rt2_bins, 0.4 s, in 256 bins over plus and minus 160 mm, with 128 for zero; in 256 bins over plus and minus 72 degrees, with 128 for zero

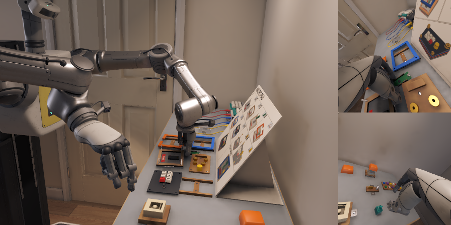R 531 -432 162, 31 -13 -94, 77 -55 32, 19, tips 15 26 134, 16 76 136, 7 47 80, -11 44 71. L 619 70 7, 0 0 -100, 17 -99 0, 13, tips 16 -30 123, 18 -71 124, 7 -47 80, -11 -43 71. Base. Camera 708 -917 481, -16 94 -30, 98 18 2

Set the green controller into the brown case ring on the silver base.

0 128 128 128 128 128 128 208 128 128 128 128 128 128 128 128 128 128 128 128 128 128 128 128 128 128 246 129 122 128 128 133 128 128 128 128 128 128 128 128 128 128
